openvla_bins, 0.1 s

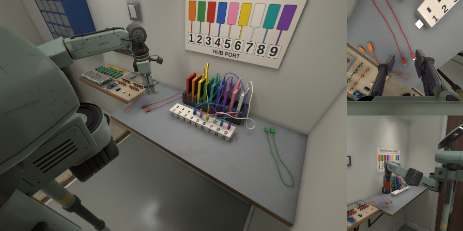R -114 -137 785, 13 73 67, 12 66 -75, 50. Base. Camera 534, -4 -75 -66

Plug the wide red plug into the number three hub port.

120 135 136 127 120 127 106 128 128 128
